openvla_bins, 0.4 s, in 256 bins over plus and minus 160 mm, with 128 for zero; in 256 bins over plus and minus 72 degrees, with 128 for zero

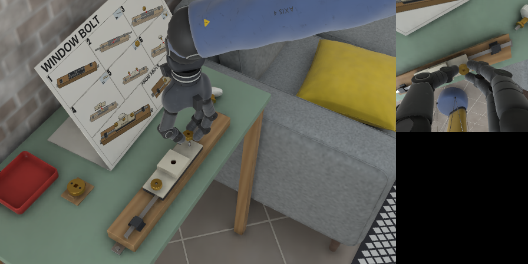R -25 2 1164, -1 64 77, 83 -42 36, 14, tips 0 -18 176, 15 19 178, -15 17 177. Base. Camera 992, 0 -64 -77

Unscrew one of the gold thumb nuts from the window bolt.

84 116 156 129 104 99 1 128 127 128 128 128 128 128 128 128 128 128 128
